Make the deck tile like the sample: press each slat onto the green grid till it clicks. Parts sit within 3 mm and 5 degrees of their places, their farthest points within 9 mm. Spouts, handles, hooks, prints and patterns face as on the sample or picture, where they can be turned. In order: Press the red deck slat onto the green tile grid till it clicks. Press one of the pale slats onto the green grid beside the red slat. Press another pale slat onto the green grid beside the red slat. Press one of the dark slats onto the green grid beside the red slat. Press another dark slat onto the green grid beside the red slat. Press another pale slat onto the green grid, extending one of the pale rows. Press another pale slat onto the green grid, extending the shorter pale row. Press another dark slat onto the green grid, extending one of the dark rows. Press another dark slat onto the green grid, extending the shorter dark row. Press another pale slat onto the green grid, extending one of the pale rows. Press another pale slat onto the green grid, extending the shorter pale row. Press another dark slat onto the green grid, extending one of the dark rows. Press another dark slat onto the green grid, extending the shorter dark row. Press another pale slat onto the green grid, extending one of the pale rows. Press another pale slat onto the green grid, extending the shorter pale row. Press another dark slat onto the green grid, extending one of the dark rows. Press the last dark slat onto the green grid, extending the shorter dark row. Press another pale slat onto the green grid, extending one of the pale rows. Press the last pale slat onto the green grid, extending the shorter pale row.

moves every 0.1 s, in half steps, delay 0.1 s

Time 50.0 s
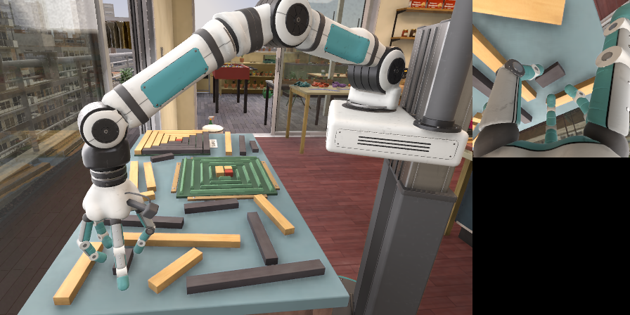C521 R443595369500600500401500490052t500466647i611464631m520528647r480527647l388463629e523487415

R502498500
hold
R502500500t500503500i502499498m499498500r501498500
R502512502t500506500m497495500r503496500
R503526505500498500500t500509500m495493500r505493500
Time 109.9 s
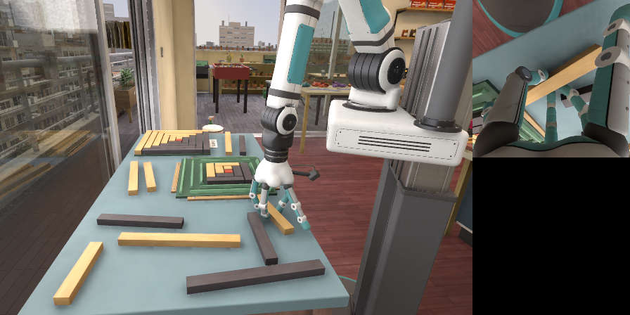C521 R526602419500600501407500464028t500478648i610465632m513518647r487519648l388463629e549441432

Rt500515491i497501502m493489493r507488493l505502505
Rt500517491i495501504m492488493r507488493l506502505
R502496500i495501504m493488494l506502505
R502490500i497501502m495488494r506488493l506502505
R502478502i498501502l506502505
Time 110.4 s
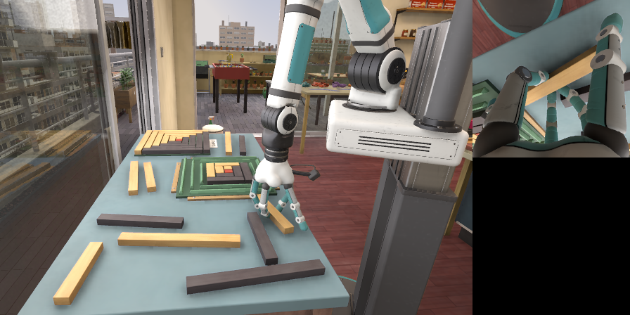C521 R526601419500600501407500464025t500480646i602467638m511517646r489517646l394466635e549441432

R500466502t500516491l506502504
R496456507r505488494l506502504
R490452516500502500500m496488494l506502504
R472458535500504500500i499500501r504488494l506502504
R456468554500506500500
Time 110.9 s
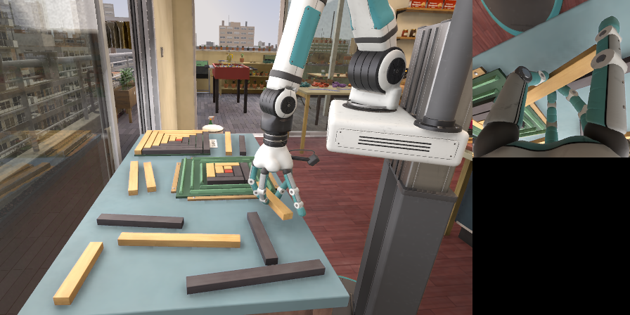C521 R522590423500600500406500465025t500480646i600467640m511517646r489517646l404469642e558433439

R443480568500508500500
R436492572500510500500
R435498576500510500500i501500499m497487494r504487494
R435500576502508500500
R435498576502508502500
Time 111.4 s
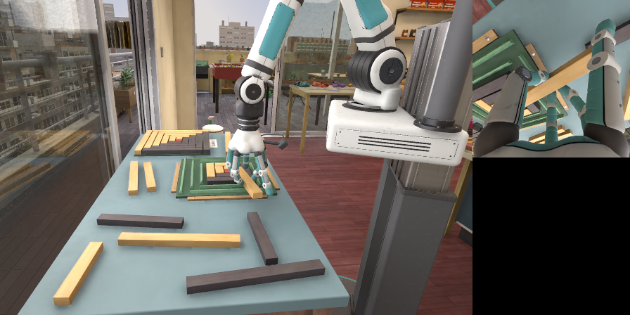C521 R507588440500600500404500472025t500480646i597468642m511517646r489517646l407470644e553434448

R437498577502510502500
R437498577502510500500r503487494
R437500575500508500500
R435498574500508500500
R437498575502510502500
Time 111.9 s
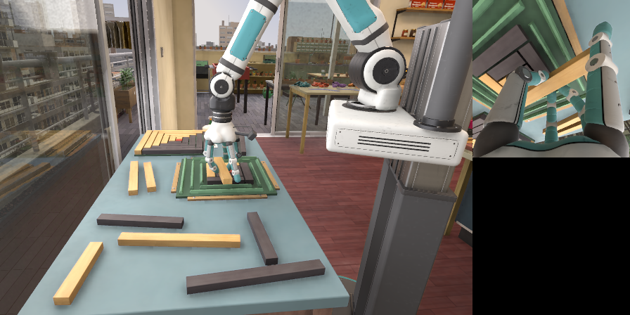C521 R488588461500600499402500481025t500480646i595469643m511517646r489517646l407470644e545439458

R437500575502510502500
R443506570502508500500m498487494r502486494
R454512556502506500500
R469518539500504502500
R485522521500502502500
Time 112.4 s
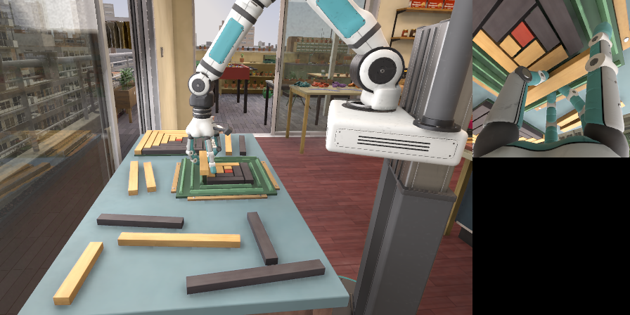C521 R473590478500600500401500488025t500479647i595469643m512517646r488517646l407470644e536447467

R496522509
R502518502
R502512500
hold
Rm499486494r501486494
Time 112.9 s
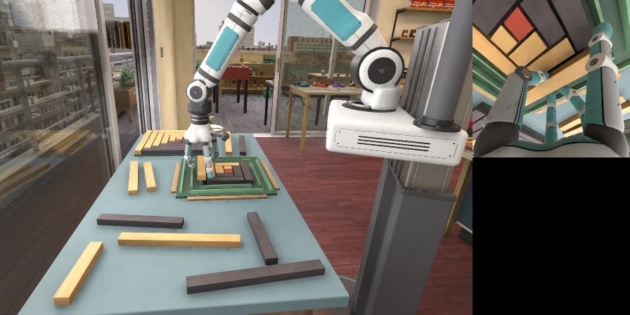C521 R471596480500600500401500488025t500479647i595469643m512517646r488517646l407470644e532451469

R502498500
hold
Rt500513493i504499498m497491496r503491496
R504502501500502500500t500505498i501500499m500497499r500497499
R504504499t500499500i499500500m501500500r500501500
R504504499m501500500r499500500
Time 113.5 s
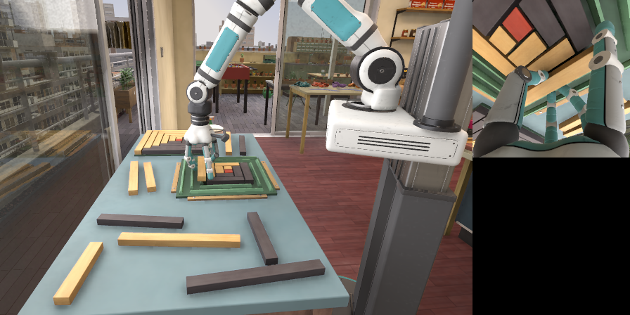C521 R471596480500600500401500489026t500479647i596469642m512517646r488517646l407470644e532452469

Rt500499500i497501502m501500500r499500500
Ri499501501m501500499
R502502500t500496500i501500500m502502499r497502499l496499498
R500496500t500491500i509497494m505506499r494505499l491497494
R494492499t500486500i513495490m508510500r491509499l487496491
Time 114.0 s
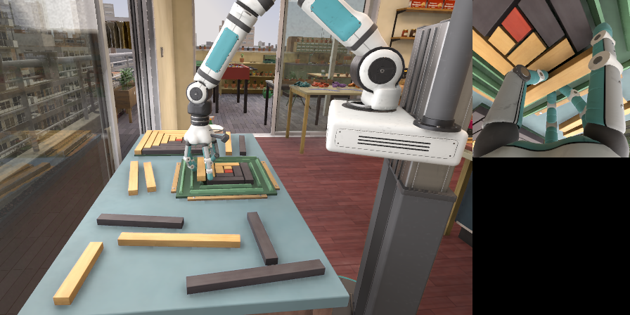C521 R471596480500600500401500489034t500474646i597469642m514520645r486520646l403468642e532452469

R478490497i509497493m506507501r494508500
R468494497t500496500i512496490r497505501l490497492
R470500498l495498495
R478504497r500500501l496499496
R490512500i506498495l497499497
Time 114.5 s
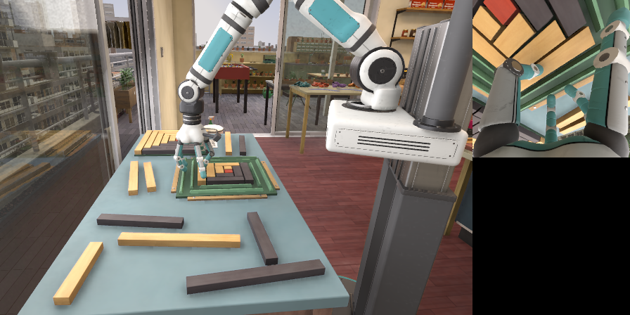C521 R464596479500600500401500489053t500465646i609465633m520527646r480528646l391464632e530454468

R500522500l497499497
R504538501t500500501
R502552500
R498552502
R496550501t500496506
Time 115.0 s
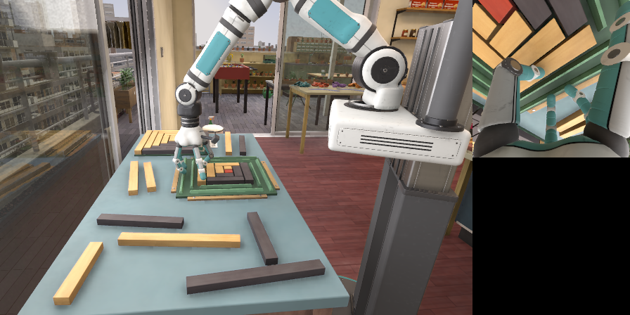C521 R465598479503600501401503489049t500470642i613463629m520527646r480527647l388464629e527457468

Rt500494507
Rt500493508
R496546499t500493508
R498530500t500493508
R498512500
